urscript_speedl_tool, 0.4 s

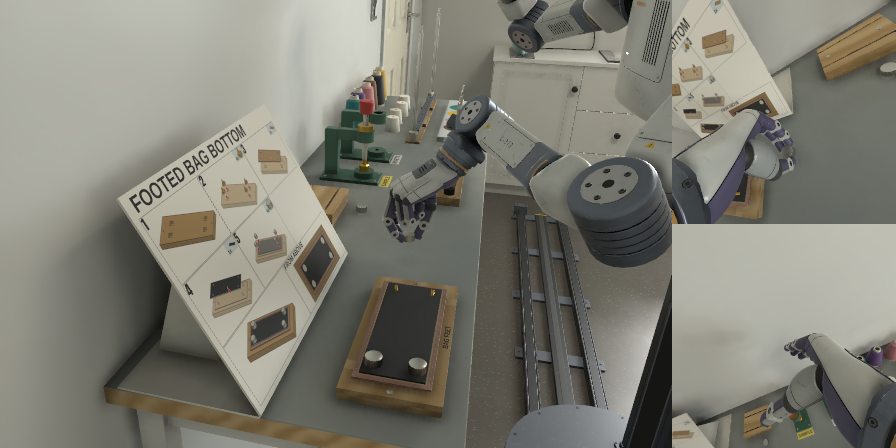R 118 56 1393, -53 57 -62, -71 11 70, 96, tips 15 -12 123, 21 106 124, 4 106 125, -13 107 122, -28 104 102. L 134 457 928, 0 100 0, 100 0 9, 15, tips 15 -32 125, 24 -62 126, 6 -61 126, -10 -41 58, -21 -41 52. Base. Camera 515, 1 43 90, 100 -2 0

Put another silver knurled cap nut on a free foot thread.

speedl(in_tool([0.000, 0.000, 0.000, 0.00, 0.00, 0.00]), a=5) # right
rq_move(0) # right
set_thumb([0.000, 0.000, 0.000]) # right
set_index([0.000, 0.000, 0.000]) # right
set_middle([0.000, 0.000, 0.000]) # right
set_ring([0.000, 0.000, 0.000]) # right
set_little([0.000, 0.000, 0.000]) # right
speedl(in_tool([-0.224, 0.002, -0.018, 0.00, 0.00, -1.50]), a=5) # left
rq_move(254) # left
set_thumb([-0.003, 0.000, -0.002]) # left
set_index([0.000, 0.000, 0.000]) # left
set_middle([0.000, 0.000, 0.000]) # left
set_ring([-0.001, -0.003, -0.003]) # left
set_little([0.000, 0.000, 0.000]) # left
set_base([0.000, 0.000, 0.000])
